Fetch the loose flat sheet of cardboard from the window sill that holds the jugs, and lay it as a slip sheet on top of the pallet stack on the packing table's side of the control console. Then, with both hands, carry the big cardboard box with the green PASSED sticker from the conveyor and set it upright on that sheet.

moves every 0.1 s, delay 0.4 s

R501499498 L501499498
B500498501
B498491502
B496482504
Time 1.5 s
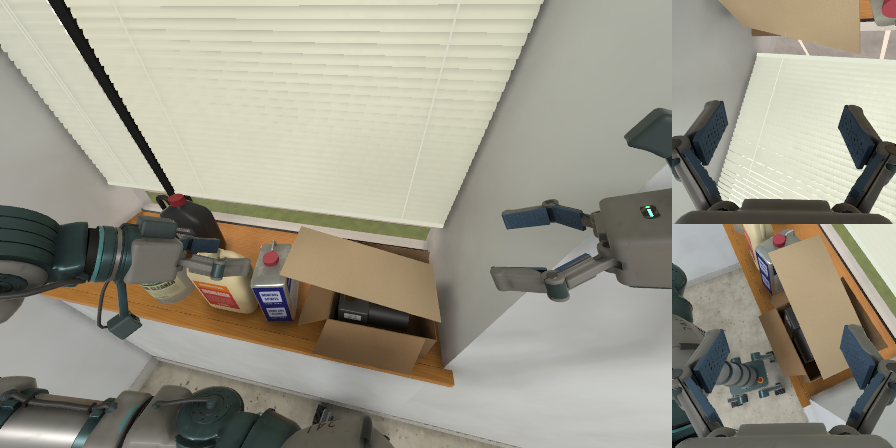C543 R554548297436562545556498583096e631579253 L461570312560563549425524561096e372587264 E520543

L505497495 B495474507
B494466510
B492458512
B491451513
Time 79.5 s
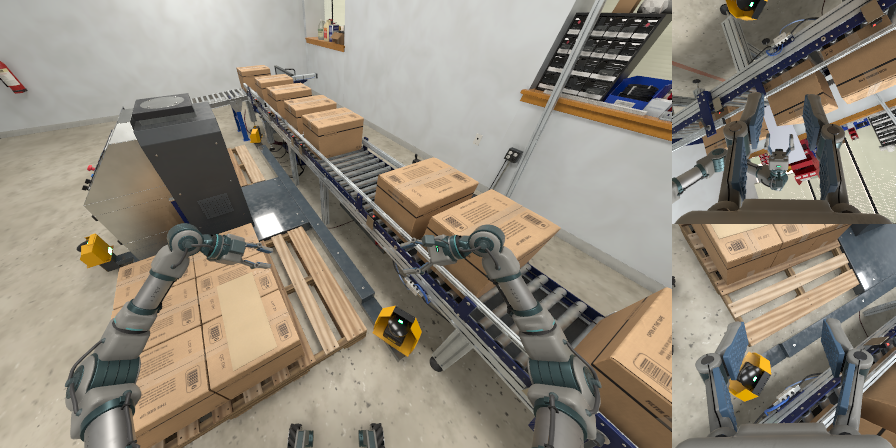C544 R558636355434570528501464593067e620637280 L451635356566570526501464593036e380635277 E500544

B505494490
B509488482
B513482472
B517476462
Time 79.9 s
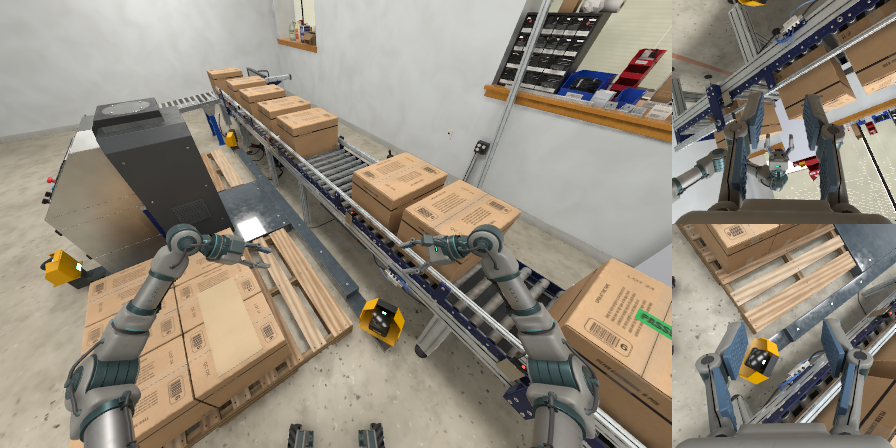C544 R557636355434570528501464593067e621637278 L450635356566570527501464593036e381635278 E500544

B520470453
B522466446
B525463439
B528459432
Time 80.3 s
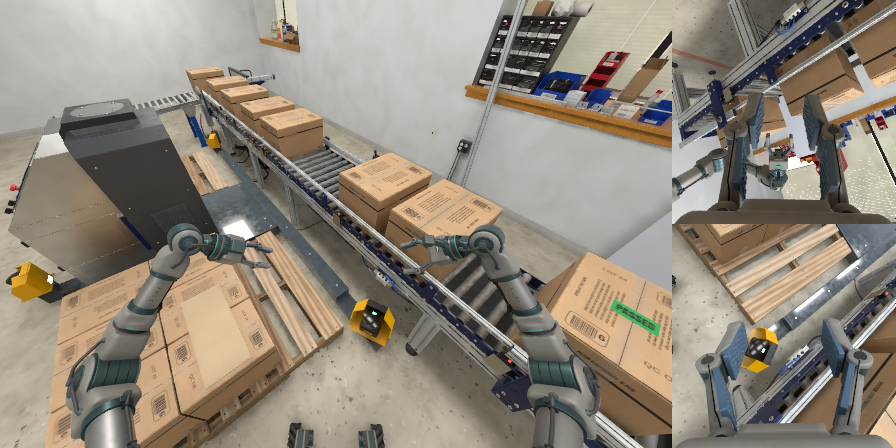C544 R560635355435571528500464593067e624637278 L453636356567569526500464593036e384635276 E500544

B529456427
B530454424
B531452422
B531451421
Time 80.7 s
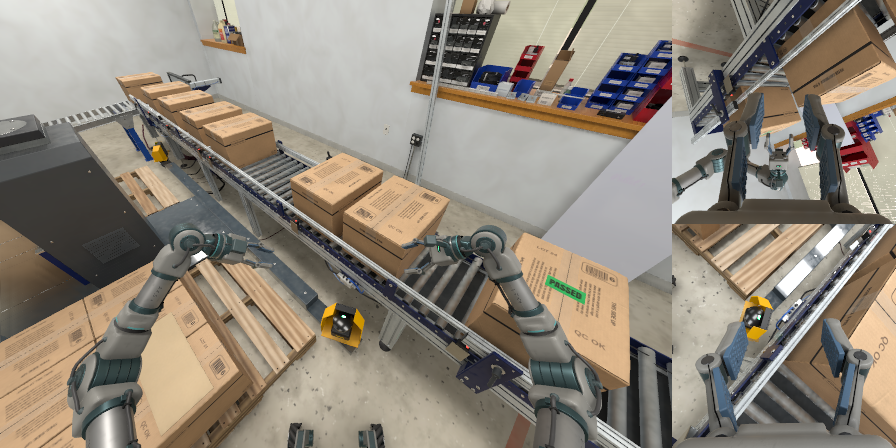C544 R560635355435570528501464593067e621637278 L453636356567570526501464593036e382635274 E500544

B531451421
B531452422
B530454424
R500498498 B528456428
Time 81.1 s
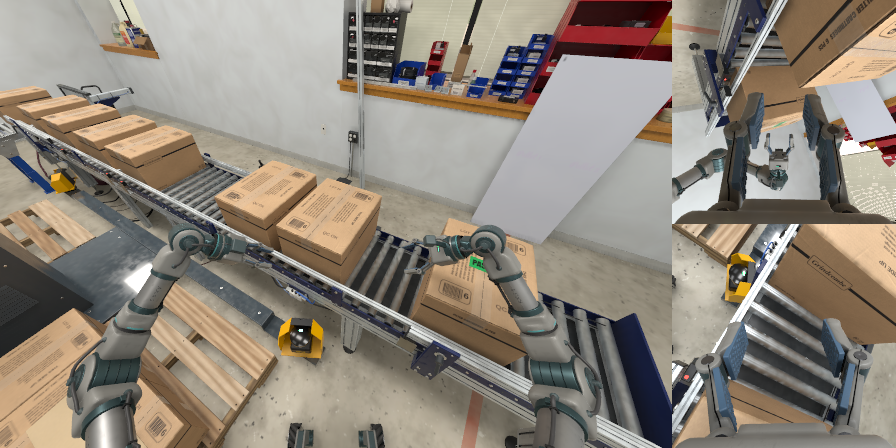C545 R560635355435570528501464593067e621637278 L452636356567570526501464593036e381635273 E500544

B527459434
B524464440
B521468447
B518473455
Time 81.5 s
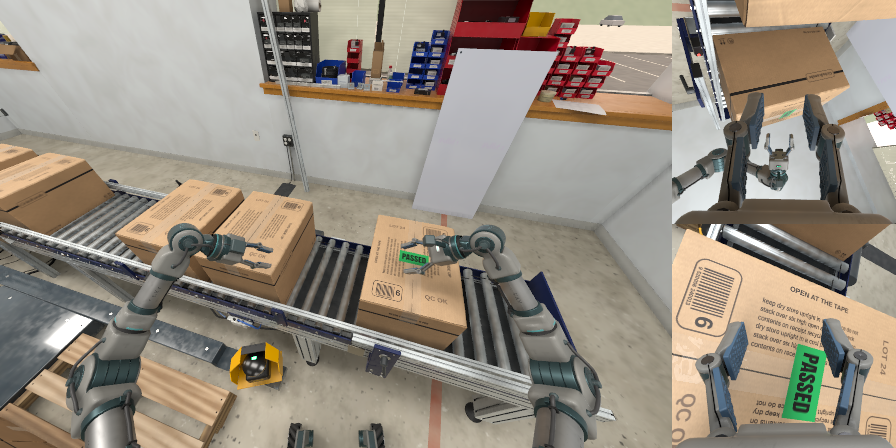C545 R559636355434570528501464593067e619637278 L451636355566570526501465593036e379635273 E500544

B515478464
B512484473
B508490483
B503496493
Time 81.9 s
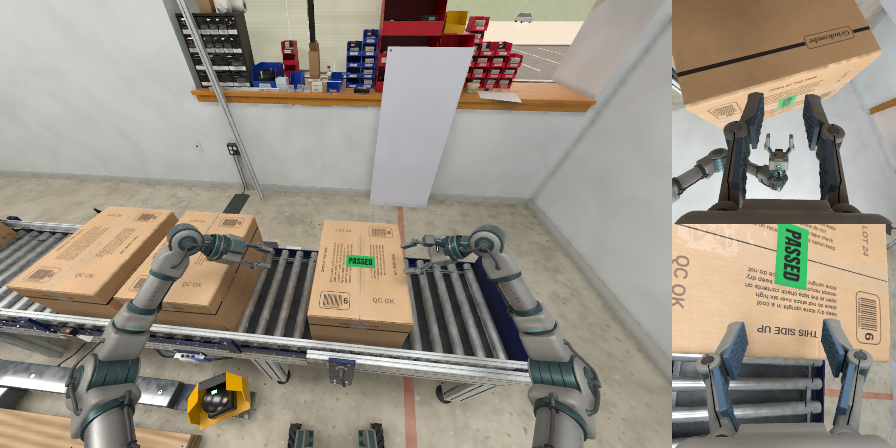C545 R558636355434570528501464593067e620637277 L451636356566570526501464593036e380635275 E500544

hold
hold
hold
hold
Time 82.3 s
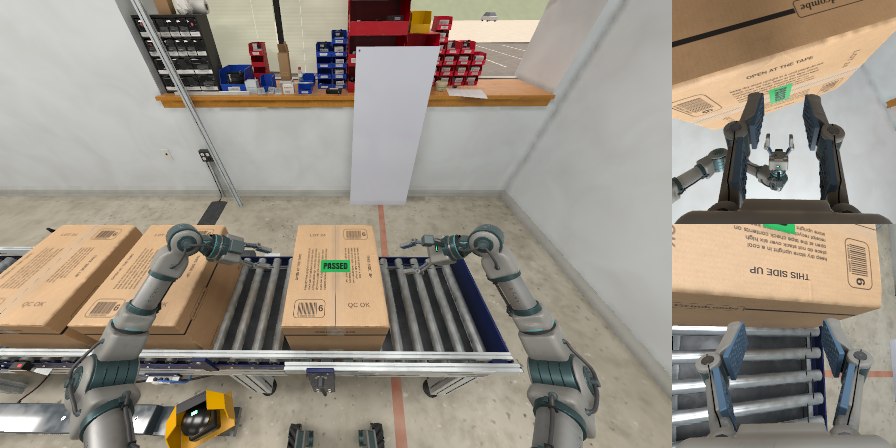C545 R557636355434570528501464593067e621637277 L450636355566570526501464593036e381635277 E500544

hold
hold
hold
hold
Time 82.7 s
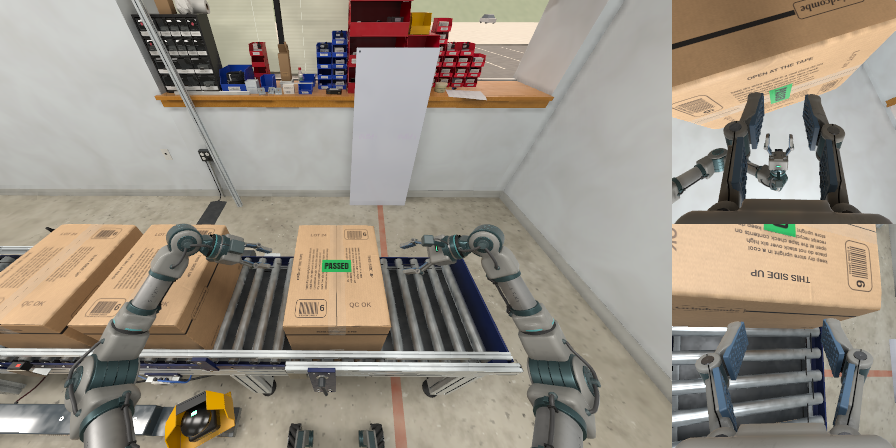C544 R558635355435570528501464593067e623637277 L451636356567570526501464593036e383635278 E500544

R500506501 L500506500500500500531
R500516503 L501516502
R500531506 L502531506
R499542508 L503542508
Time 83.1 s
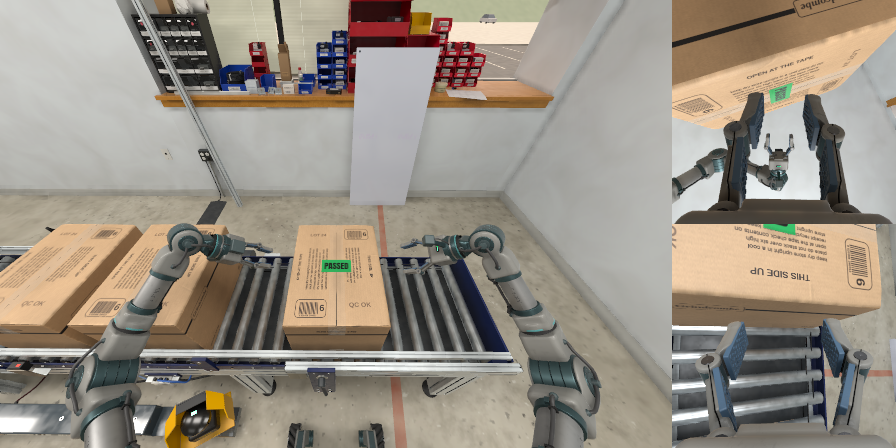C544 R558636355434570528501464593067e623637277 L451636356566570526501464593036e383635278 E500544

R497548509 L505548509
R495549509 L507549509
R490546507500500500500 L512545507
R485539505 L515539506
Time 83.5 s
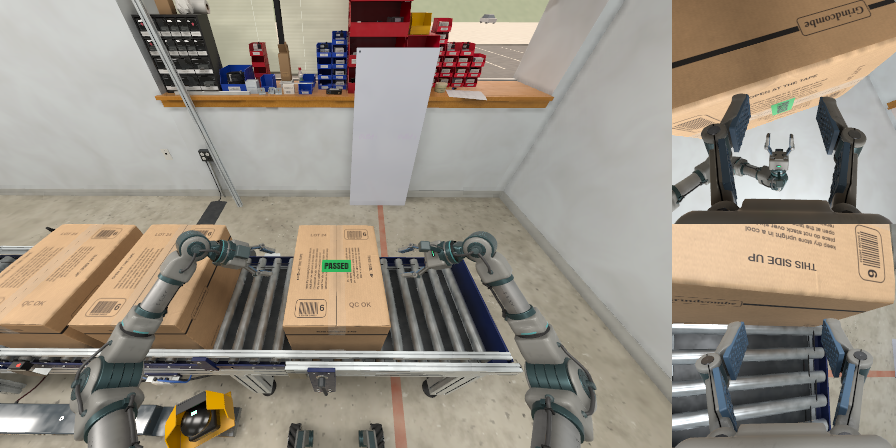C544 R558646357434570528500464593067e623641276 L452646358566570526501464593067e384638278 E500544

R483525503 L518526503
R483513501 L516513501
R489504499 L511504499
R495500499 L505500499
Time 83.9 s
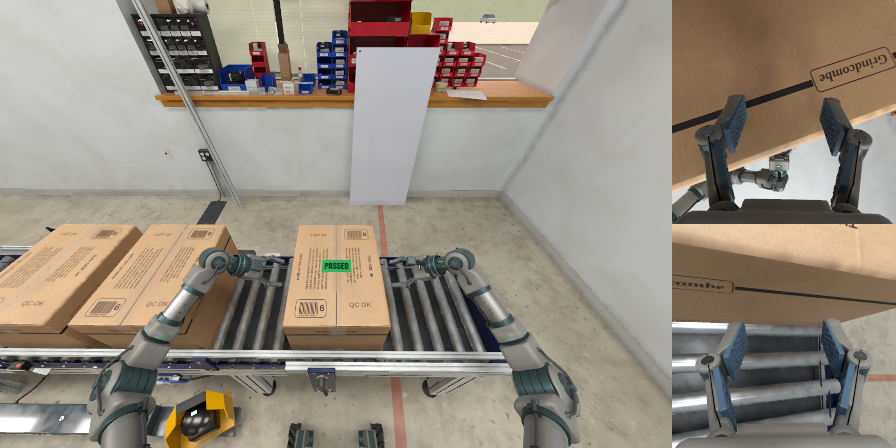C544 R555667361434570527500464593067e620649274 L456667361567570526501465594067e387647276 E500544

R498498499
hold
R500498499
hold
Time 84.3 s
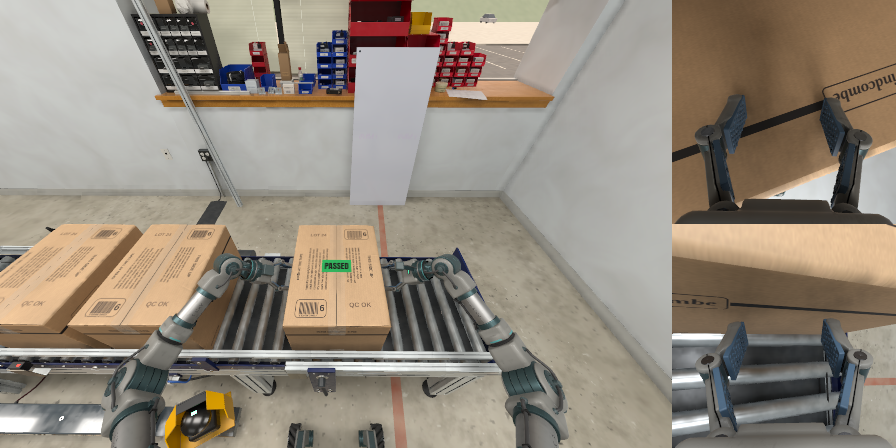C544 R549673362434570527500464593067e617653276 L462673362567570526501464593067e390651278 E500544

hold
hold
hold
R501498499
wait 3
R498498499 L502499499
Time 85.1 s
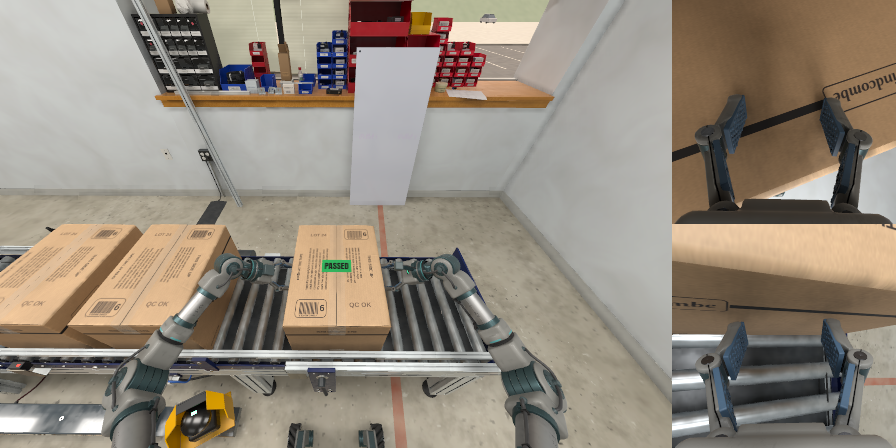C544 R549673362434570527500464593067e617653276 L462673362567570526501464593067e391651278 E500544

R496499499 L504499499
R494499498 L506499499
R493498498 L507498499
R493498499 L508498499
R491498499 L510498499
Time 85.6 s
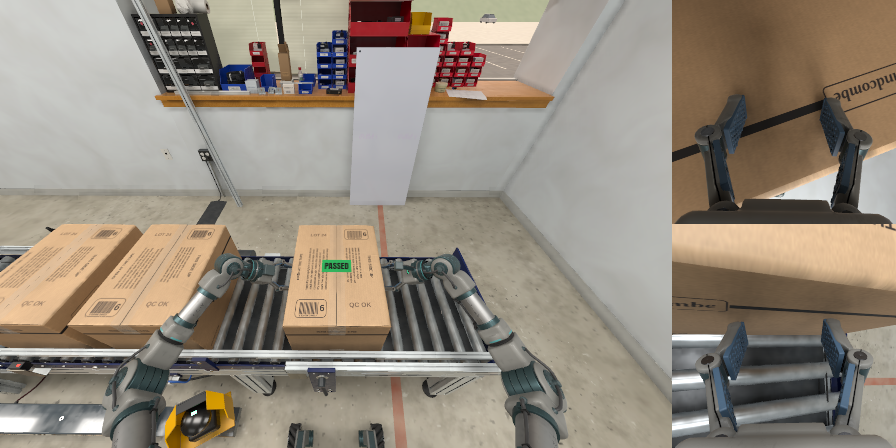C544 R549673362434570527500464593067e617653276 L463673362567570526501464593067e391651278 E500544

R490498499 L511498499
hold
hold
R490496499 L512496499
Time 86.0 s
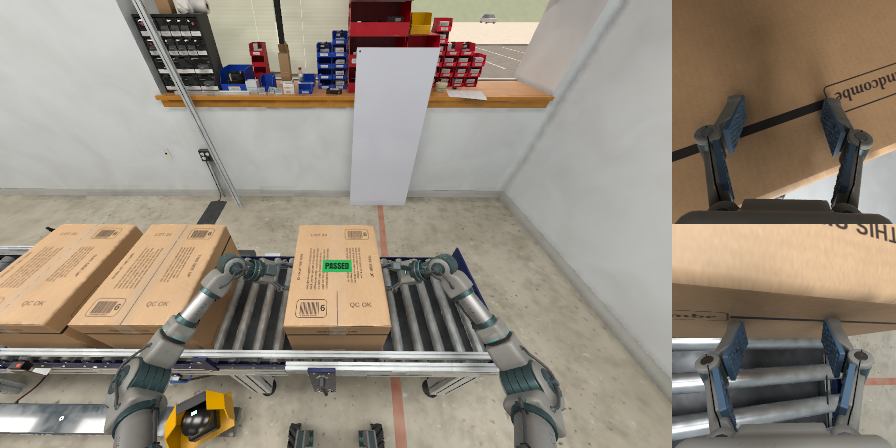C544 R547673362435571527500464593068e616653276 L464673362566571526501464593068e392651279 E500544

R488491499 L514491498
R486480498 L515480498501500498500
R485464497 L516463497
R485448496 L516448495
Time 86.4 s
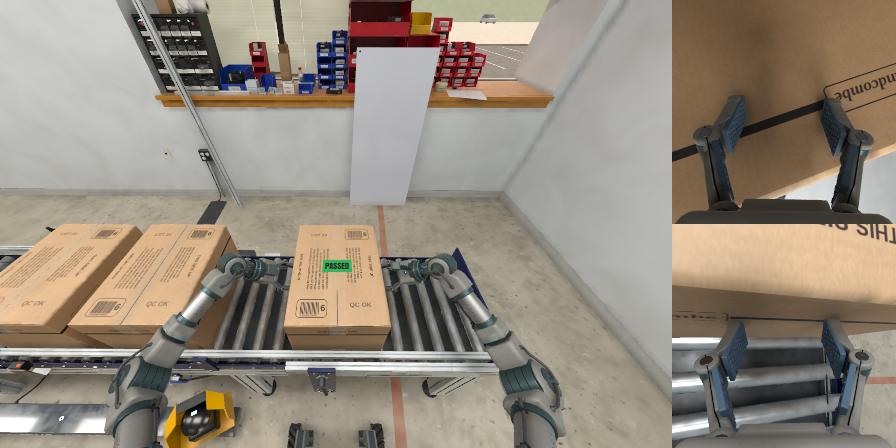C544 R547673362435571527500464593068e616653277 L464673362565571526501464593068e392651279 E500544

R485440495 L516441494
R485438496 L515439495
R485437497 L515438496
R485440493 L515440492
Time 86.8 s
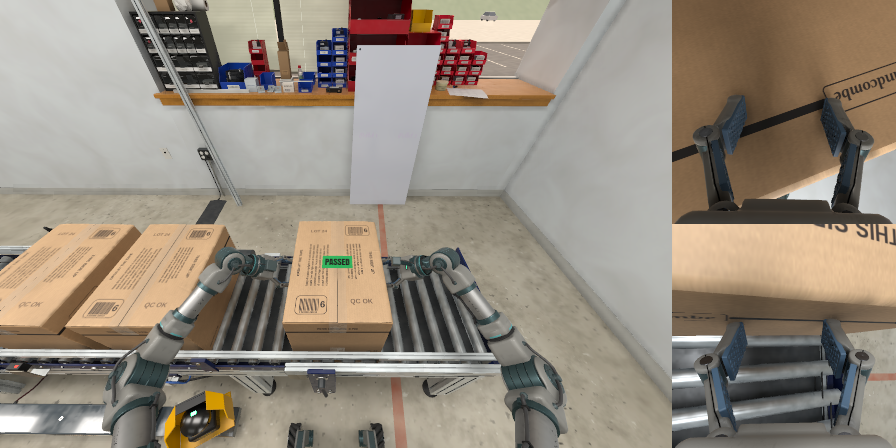C545 R547665361437573527500465594069e616650276 L464665361564573526501465594068e391648279 E500544

R485445486 L515445485
R485454473 L515455472
R485465459502499505500 L515466458
R485474451 L515475449
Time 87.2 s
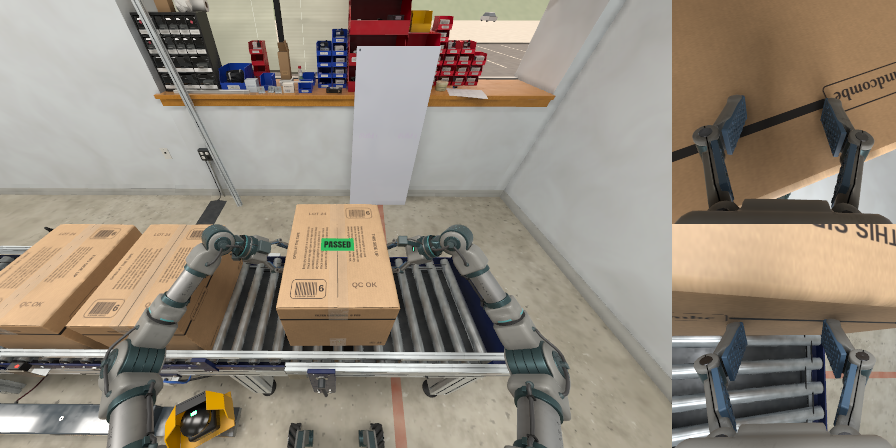C545 R547642361437573526500466594069e615640282 L464642361563573526501465594068e392638284 E500544

R485479449 L515479448
R486482459501499504497 L515484458
R486487475 L514489475500502496497
R486491488 L514493488
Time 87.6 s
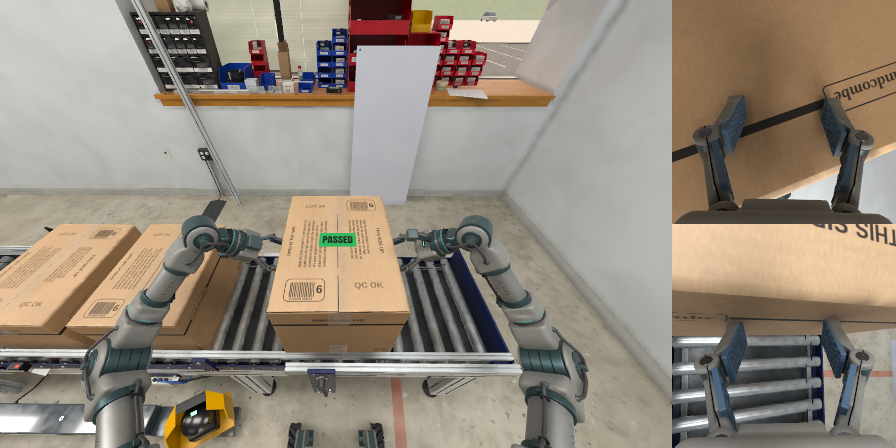C545 R547627349437573527500465594069e619633281 L464627349563573527500465594069e389631283 E500544

hold
hold
hold
hold
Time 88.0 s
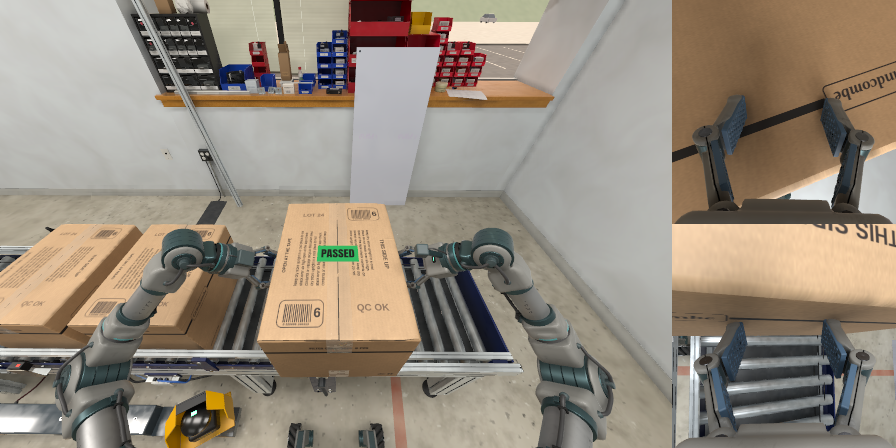C545 R547623336437573527499465594069e625632276 L464623336563572527500465594068e382630278 E500544

hold
hold
B495501502
B486502505
B475503508
